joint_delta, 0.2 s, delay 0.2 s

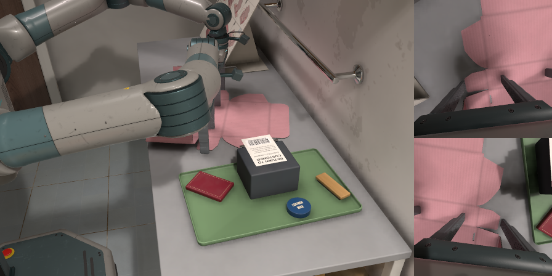R joints 102 19 -103 93 -80 78 -83, 622 -34 755, 1 4 -100, -43 -90 -4, 106. L joints 106 25 -117 71 113 -76 14, 731 191 755, -2 -4 -100, -44 -90 4, 105. Torso joints 472. Base. Camera 364 -959 1412, 22 79 -57, 96 -29 -4

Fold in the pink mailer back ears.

R500475508467506504494499 L500498499505501503506499 B500500500
